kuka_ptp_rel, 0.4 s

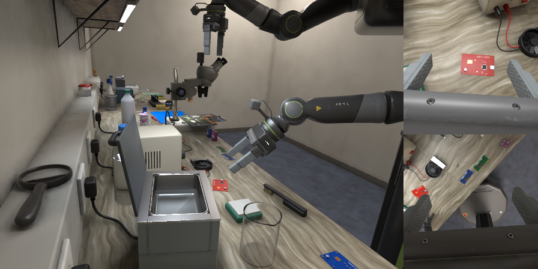R joints 62 -21 57 -4 -115 29, 596 69 1148, 0 0 -100, 0 -100 0, 110. L joints -18 4 99 -14 -38 -152, 408 333 854, 66 25 -71, 36 -93 1, 102. Torso joints 905. Camera 223 974 1124, 39 -87 -29, -91 -42 4

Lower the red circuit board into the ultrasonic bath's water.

R: PTP_REL {A1 -0.13, A2 -0.11, A3 0.32, A4 -0.17, A5 -0.17, A6 -0.03}
L: PTP_REL {A1 3.56, A2 -2.47, A3 -7.01, A4 -5.26, A5 1.89, A6 2.71}
